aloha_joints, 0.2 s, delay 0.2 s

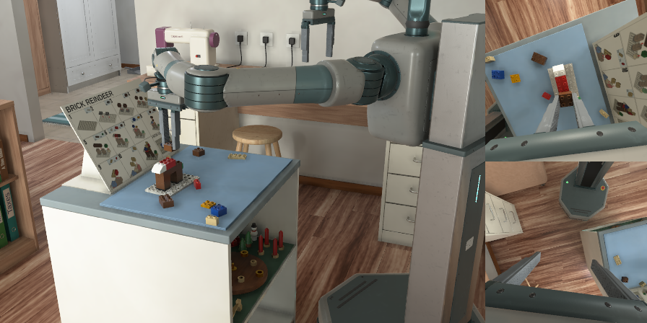R joints 117 33 -89 110 -63 97 -102, 507 -127 330, 0 0 -100, 0 100 0, 128. L joints 100 72 -97 98 93 -92 -52, 555 520 142, 0 1 -100, 98 20 1, 30. Torso joints 590. Camera -719 1439 685, 67 -65 -36, -70 -72 -2
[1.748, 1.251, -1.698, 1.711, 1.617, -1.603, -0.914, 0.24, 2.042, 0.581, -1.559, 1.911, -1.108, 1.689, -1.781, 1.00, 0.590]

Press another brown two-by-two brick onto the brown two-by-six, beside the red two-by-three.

[1.720, 1.249, -1.748, 1.745, 1.608, -1.520, -0.798, 0.01, 2.041, 0.582, -1.559, 1.913, -1.109, 1.688, -1.780, 1.00, 0.591]
